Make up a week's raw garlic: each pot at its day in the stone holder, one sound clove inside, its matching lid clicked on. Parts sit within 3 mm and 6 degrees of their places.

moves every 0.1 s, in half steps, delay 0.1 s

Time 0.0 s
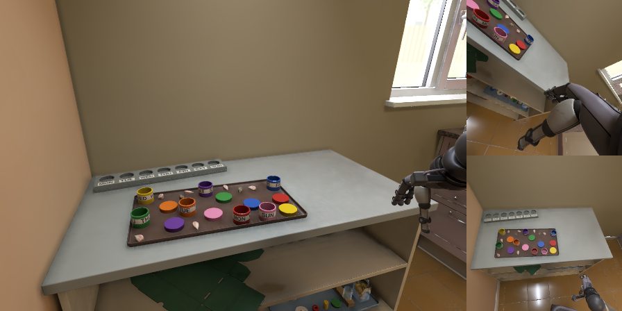C521 R593579363500600500506500600081t513490603i518589604m503590605r489590602e650580320

hold
R500498500
R500492500e500492500
R500482500e500484500
R499472498e500472500
R499462498e500462500
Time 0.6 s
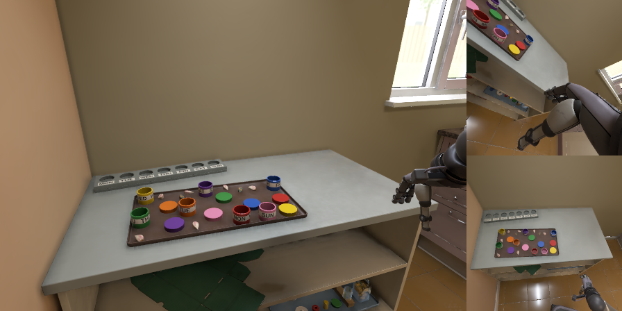C521 R593577363500600500506500600081t513490603i518589604m503590605r489590602e650579320

R499454498e500454500
R500444500e496448498
R500436500e491448495
R500434500e486448493
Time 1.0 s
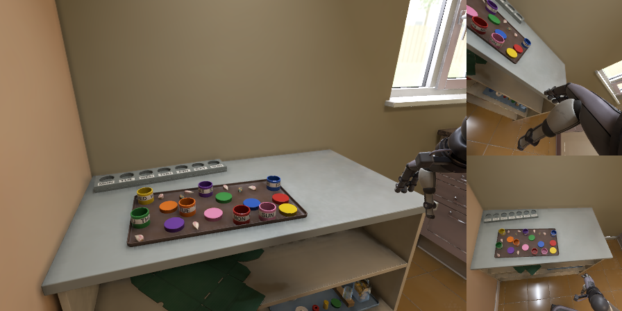C521 R593569363500600500506500600081t513490603i518589604m503590605r489590602e649572320

R500438500e492448496
R500444500e497446500
R500446500e501446502
R498446501e500446500
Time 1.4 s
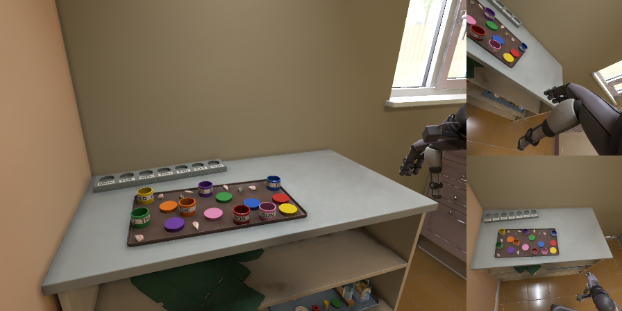C521 R593559363500600500506500600081t513490603i518589604m503590605r489590602e648563319

R500444500e500446500
R500446500e500446500
R500448500e503446500
R500446500e500446500
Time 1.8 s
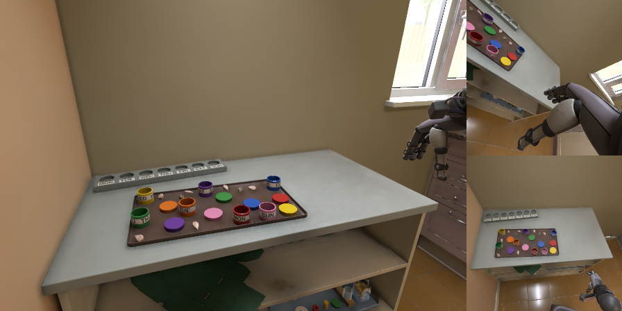C521 R593550363500600500506500600081t513490603i518589604m503590605r489590602e648554319

R500446500e501446502
R499446498e501446502
R500446500e500446500
R500446500e499446498
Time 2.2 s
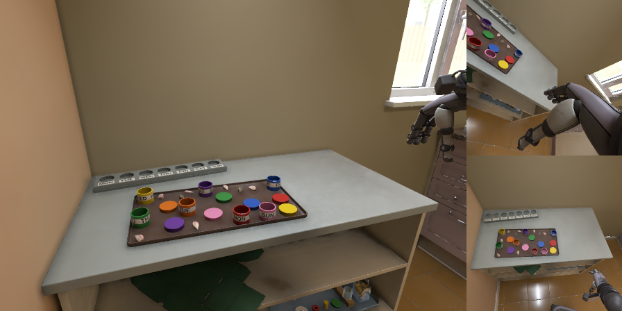C521 R593541363500600500506500600081t513490603i518589604m503590605r489590602e648545320

R500446500e499446498
R499448498e501446502
R500446500e500446500
R500446500e500446500
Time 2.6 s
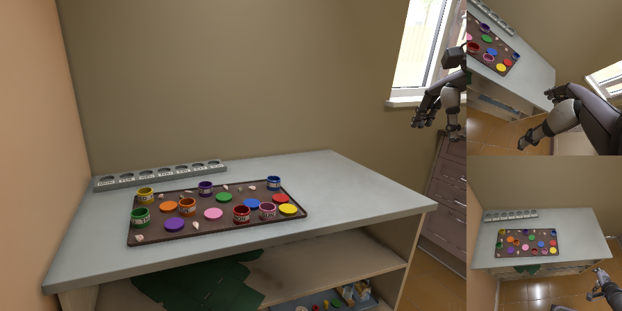C521 R593532363500600500506500600081t513490603i518589604m503590605r489590602e648536319

R500448500e501446502
R499446498e500446500
R500446500e498446501
R500446500e501446502
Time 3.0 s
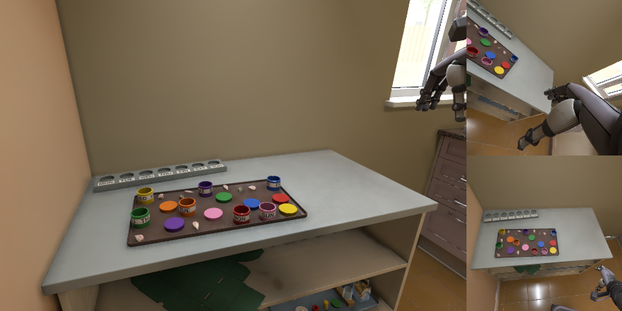C521 R593524363500600500506500600081t513490603i518589604m503590605r489590602e648528320

R500446500e500446500
R500446500e500446500
R500446500e499446498
R500446500e500448500
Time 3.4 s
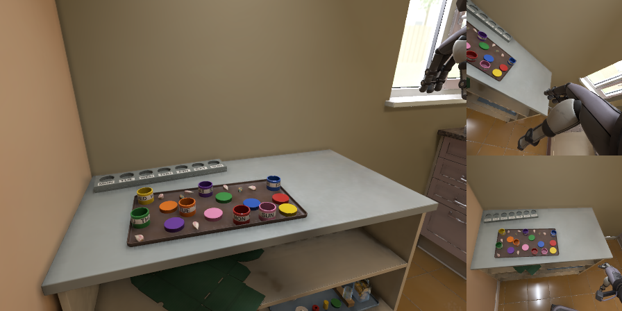C521 R593515363500600500506500600081t513490603i518589604m503590605r489590602e648519320

R497448500e501448502
R500446500e501446502
R500446500e501446502
R500448500e504444502
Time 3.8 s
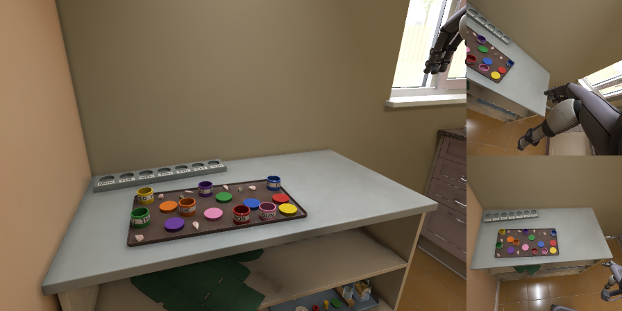C521 R593506363500600500506500600081t513490603i518589604m503590605r489590602e648510320

R500456500e512444505
R500464500e515450506
R500474500e511464504
Re504482502
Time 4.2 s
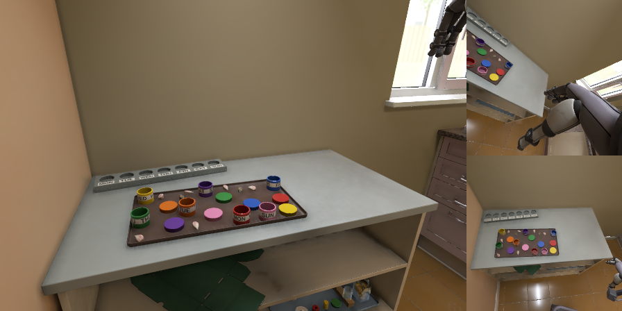C521 R593499363500600500506500600081t513490603i518589604m503590605r489590602e649501320

hold
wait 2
R500498500
R499498506501500502500
R497500515505502503500
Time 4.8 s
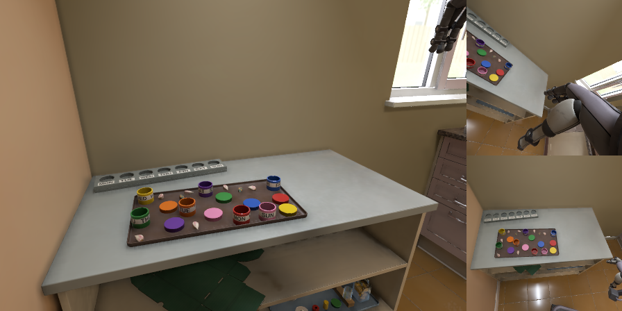C521 R593498363500600500506500600081t513490603i518589604m503590605r489590602e650499321

R497500531511504507500
R495502548517504512500
R492502566522504518500e527508530
R489504581529504523500e534514539
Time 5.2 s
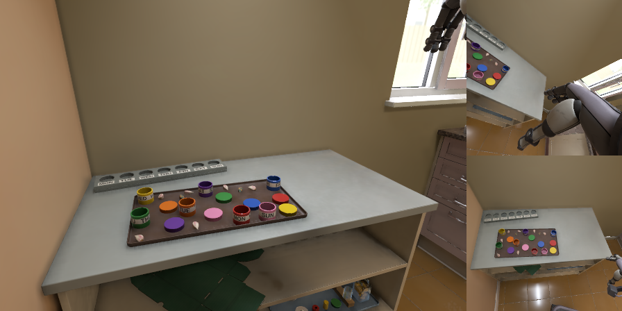C521 R592498366498600503507497600081t513490603i518589604m503590605r489590602e651499322

R486506594534502529500e541516547
R483506599541500534500e549522550
R480506602544494539500e554526554
R473504597547488542500e558534558
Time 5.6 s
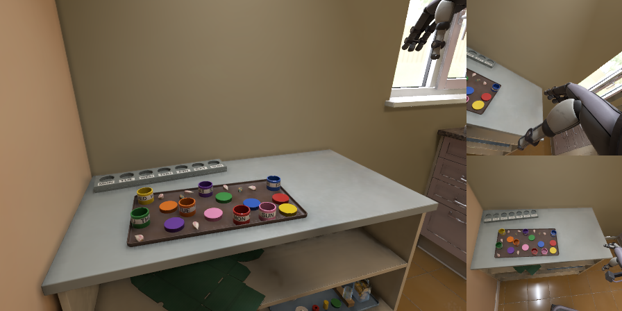C521 R590499382482596523511479597081t513490603i518589604m503590605r489590602e657501329

R467506589548480546500e563542562
R461508573549470550500e569550562
R461508550547458552500e576558562
R468502527546448553500
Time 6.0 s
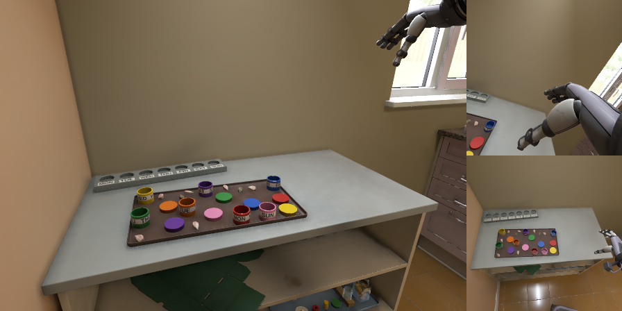C521 R585499397461582542511459591081t513490603i518589604m503590605r489590602e667508339

R483492504546440550500
R508482491549438548500e596570538
R541470484553438539500e606572525
R580464484558444530500e613570508
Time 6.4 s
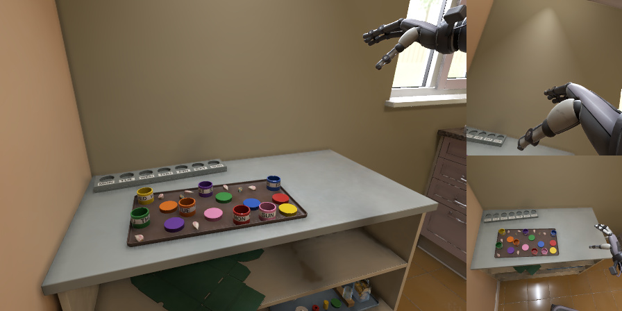C521 R579498402424549542501435576081t513490603i518589604m503590605r489590602e681518347

R616464490562452516500e617566492
R647476496567462502500e620564476
R666498501568472485500e619562462
R679530501564480471500e616560449
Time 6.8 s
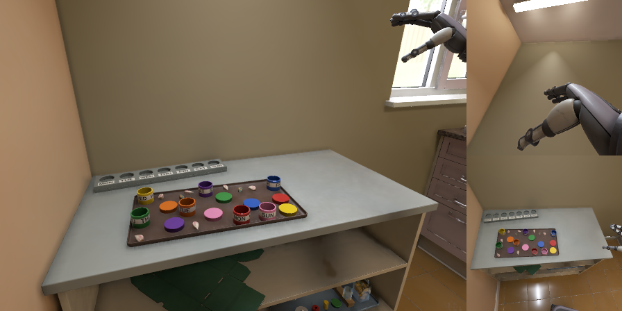C521 R595491400408526531492413549081t513490603i518589604m503590605r489590602e700529347

R683568503557486456500e610558436
R686602503547492444500e603556426
R688630499536496434500e593554418
R690650495523500427500e582552414
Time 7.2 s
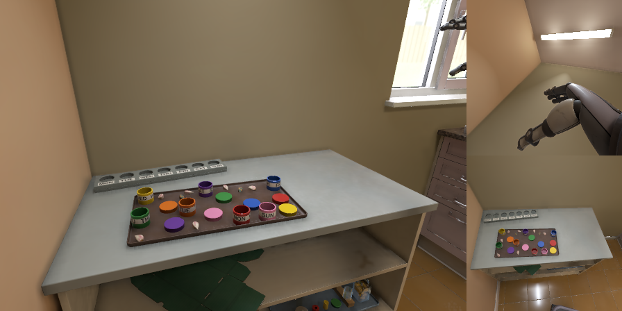C521 R625500400411534531470406516081t513490603i518589604m503590605r489590602e719539338

R693664489508502421500e571548410
R695672480495506421500e560540409
R696672468484508420500e550538413
R695664454475512425500e543534408
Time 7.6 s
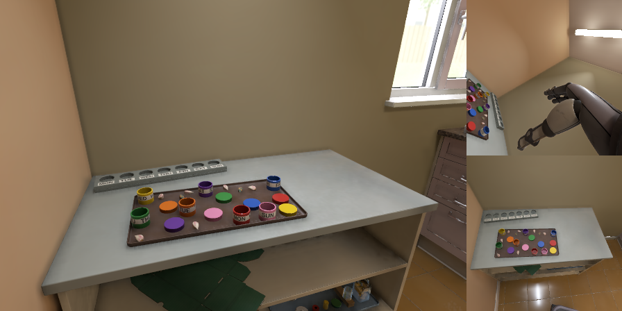C521 R657528399432564536434425508081t513490603i518589604m503590605r489590602e731548324

R689652441469514430500e534530415
R679634431464514437500e527524419
R664616425462514444500e520520429
R646598422462514451500
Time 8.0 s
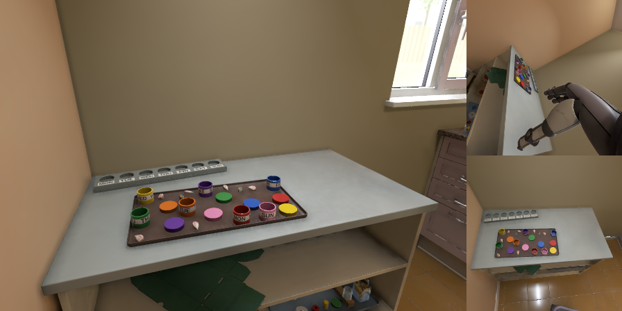C521 R690555390466590527412459523081t513490603i518589604m503590605r489590602e738553309

R624578424464514459500
R602562429468512467500
R578544441474510475500
R557530456479508481500
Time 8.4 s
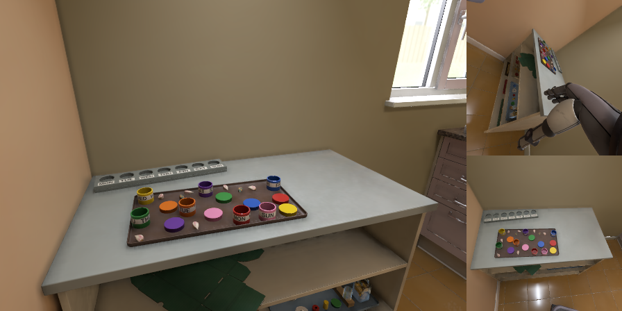C521 R711569379489599511407485534081t513490603i518589604m503590605r489590602e740555299

R534518472
R516508485
R503502495497500497500
hold
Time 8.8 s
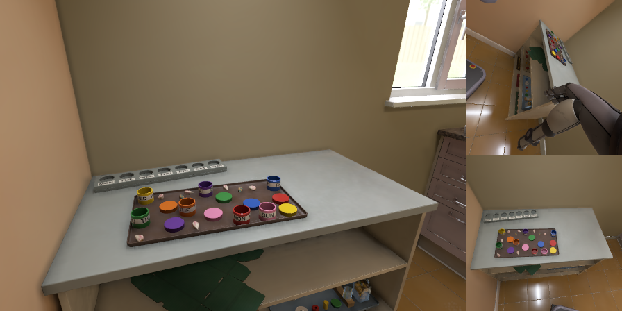C521 R722575371499600500408499539081t513490603i518589604m503590605r489590602e740556295

hold
hold
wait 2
R496496501
hold
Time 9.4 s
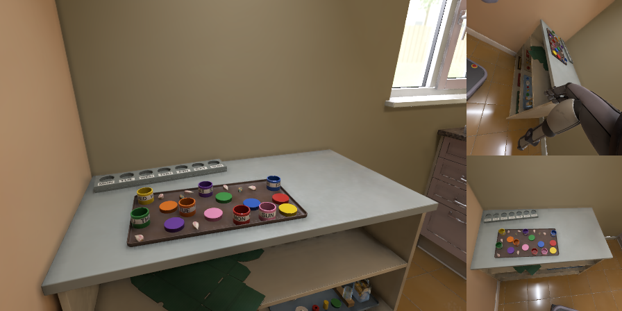C521 R722575371500600500408500539081t513490603i518589604m503590605r489590602e740556295

hold
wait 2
B500500501
B502499505
B504498512
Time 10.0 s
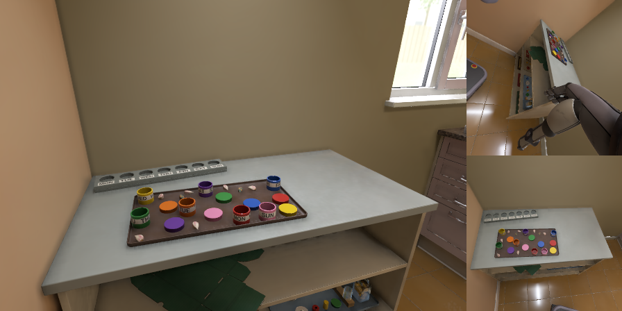C521 R721574371500600500408500539081t513490603i518589604m503590605r489590602e740556296

B506496519
B507495525
B509494531
B511494537
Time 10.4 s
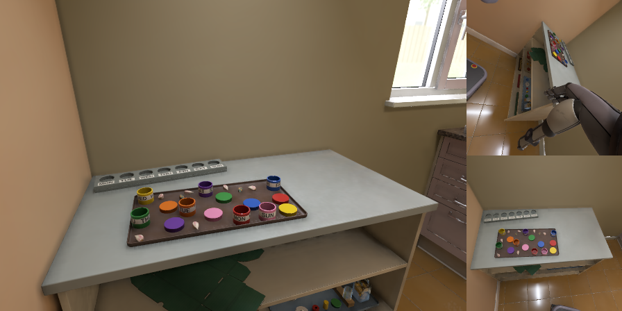C521 R718574377500600500406500535081t513490603i518589604m503590605r489590602e741556303

B513493543
B514492548
R497500500 B516491554
B518490559
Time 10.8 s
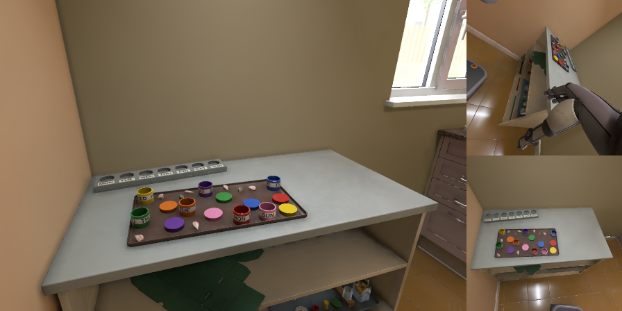C521 R709574392500600500403500523081t513490603i518589604m503590605r489590602e740556321

B520489564
B521488568
B522488572
B523487576
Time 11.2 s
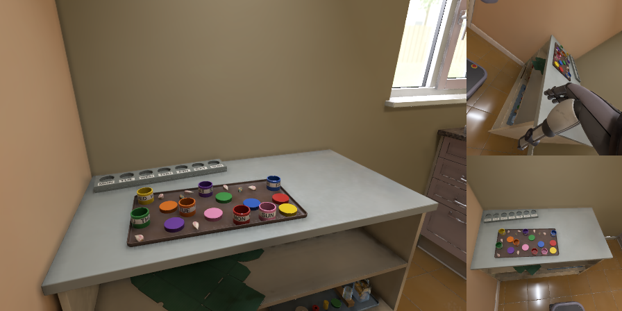C521 R694575409500600500400500508081t513490603i518589604m503590605r489590602e734556347

R497498500 B524487579
B525487582
B526486585
B526486587
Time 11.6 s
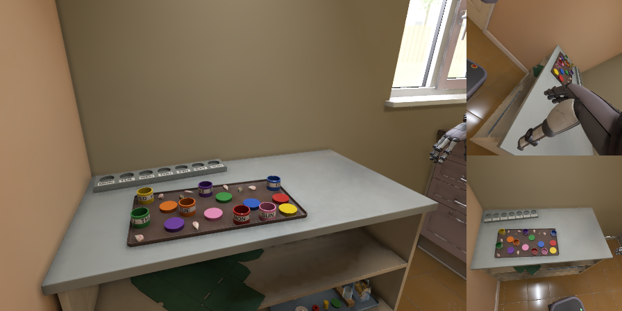C521 R669575429500600500401500486081t513490603i518589604m503590605r489590602e721556379

B527485588
B527486589
B528485591
B528486591
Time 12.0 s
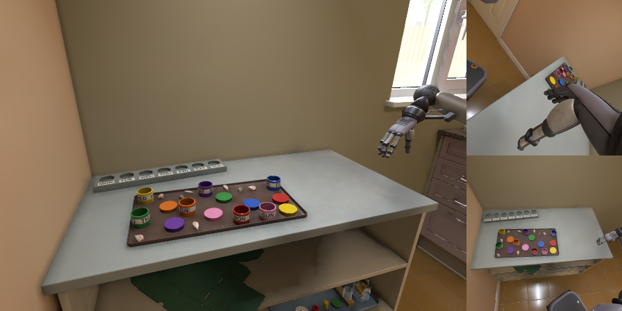C521 R631574447500600500409500459081t513490603i518589604m503590605r489590602e699556409

B528485590
B527486589
B526486588
B526486587
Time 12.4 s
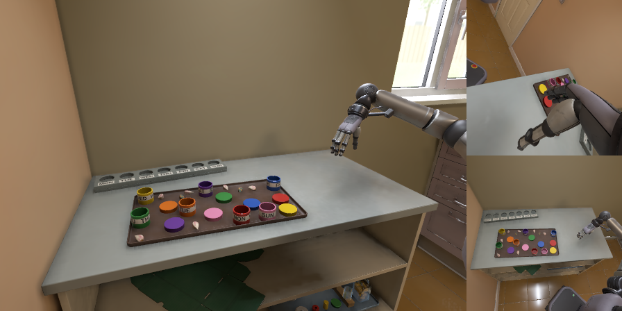C521 R593575453500600500422500437081t513490603i518589604m503590605r489590602e668556434

B526486585
B525486582
B524487578
B523488575
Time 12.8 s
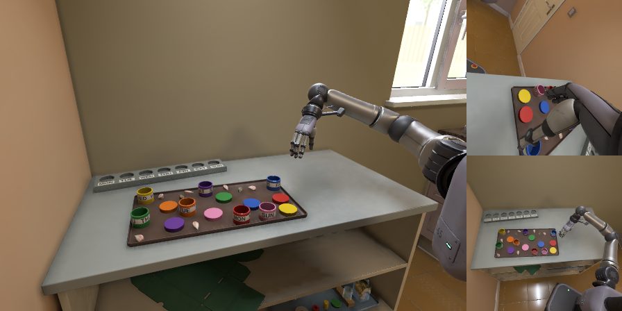C521 R557575449500600500440500420081t513490603i518589604m503590605r489590602e634556449

B522488572
B520489568
B519489563
B518490558
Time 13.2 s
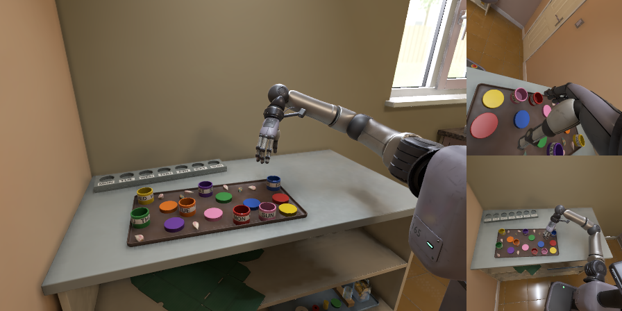C521 R528575439500600500458500409081t513490603i518589604m503590605r489590602e604556455

B516491553
B514492548
B512493542
B511493536
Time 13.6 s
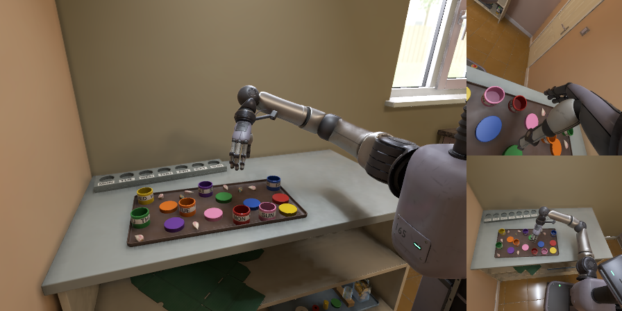C521 R507575428500600500472500404081t513490603i518589604m503590605r489590602e580556456

B509494529
B507495523
B505497517
B503498511
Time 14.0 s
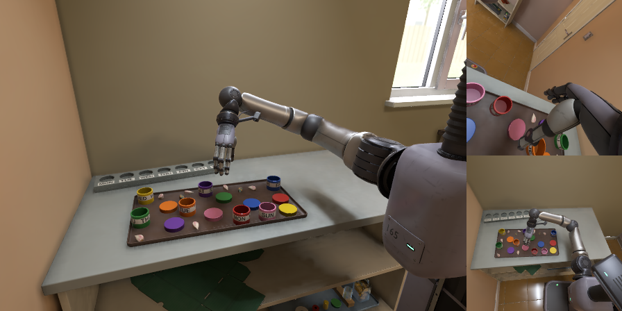C521 R497575420500600500481500402081t513490603i518589604m503590605r489590602e566556454

B501500505
hold
hold
hold
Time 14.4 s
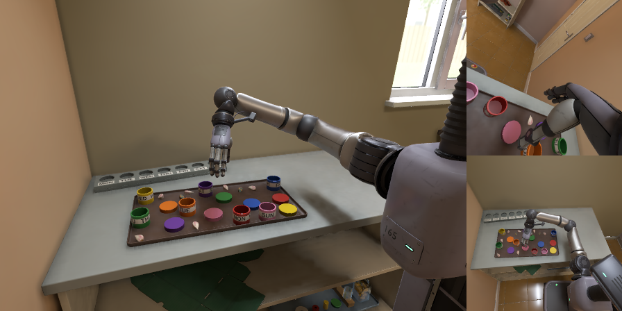C521 R495575418500600500483500401081t513490603i518589604m503590605r489590602e564556454

hold
B500499500
B503493500
B508483500
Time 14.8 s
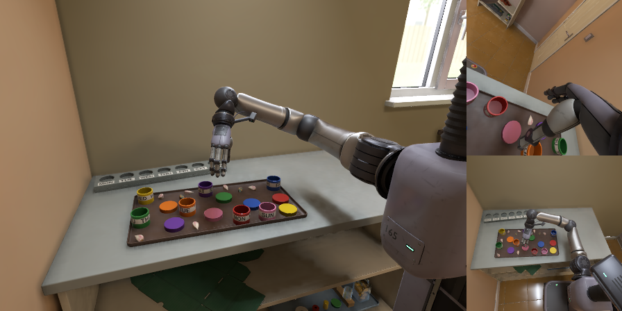C521 R495575418500600500483500401081t513490603i518589604m503590605r489590602e564556454

B511477500
B509482500
hold
hold
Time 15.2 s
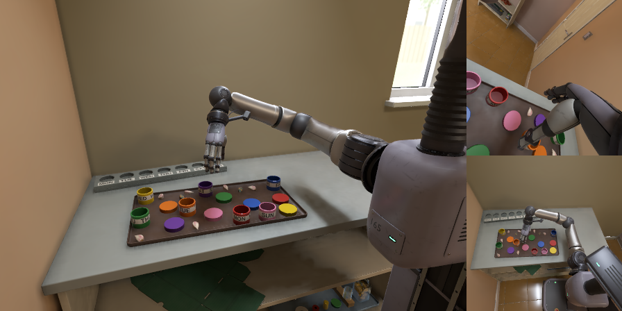C521 R490575426500600500483500401081t513490603i518589604m503590605r489590602e559556460

hold
hold
hold
hold
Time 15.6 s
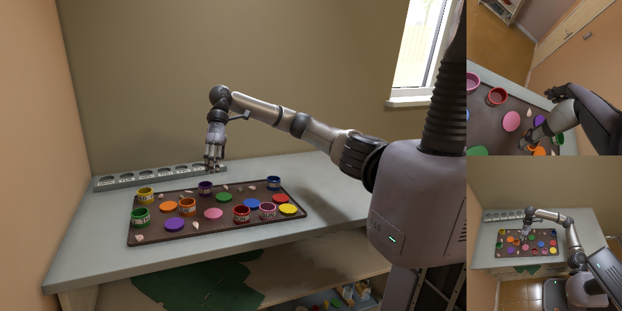C521 R490574424500600500483500401081t513490603i518589604m503590605r489590602e559556460

hold
hold
hold
Ri501500500r500493501
